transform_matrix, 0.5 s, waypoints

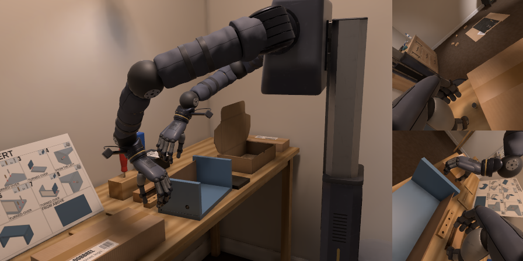R 474 1 148, 14 -8 -99, 16 99 -5, 40, tips 15 19 124, 21 74 126, 4 75 125, -12 75 122, -28 77 109. L 422 260 89, -1 0 -100, 99 -14 -1, 40, tips 15 -19 124, 21 -74 125, 4 -74 125, -12 -74 121, -27 -77 110. Base. Camera -156 1205 569, 40 -89 -23, -92 -40 -4
right matrix: -0.978 0.156 0.141 0.474 0.146 0.986 -0.077 0.001 -0.151 -0.054 -0.987 0.148; gripper: 0.040; thumb: 0.015 0.019 0.124; index: 0.021 0.074 0.126; middle: 0.004 0.075 0.125; ring: -0.012 0.075 0.122; little: -0.028 0.077 0.109
left matrix: 0.137 0.991 -0.005 0.422 0.991 -0.137 0.002 0.260 0.001 -0.005 -1.000 0.089; gripper: 0.040; thumb: 0.015 -0.019 0.124; index: 0.021 -0.074 0.125; middle: 0.004 -0.074 0.125; ring: -0.012 -0.074 0.121; little: -0.027 -0.077 0.110
base: 0.000 0.000 0.000

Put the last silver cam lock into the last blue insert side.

right matrix: -0.983 0.114 0.144 0.479 0.105 0.992 -0.071 0.023 -0.151 -0.055 -0.987 0.148; gripper: 0.041; thumb: 0.015 0.019 0.125; ring: -0.012 0.075 0.121
left matrix: 0.093 0.996 -0.005 0.415 0.996 -0.093 0.002 0.279 0.001 -0.005 -1.000 0.089; thumb: 0.016 -0.019 0.124; little: -0.027 -0.076 0.110
base: -0.006 0.000 -0.026
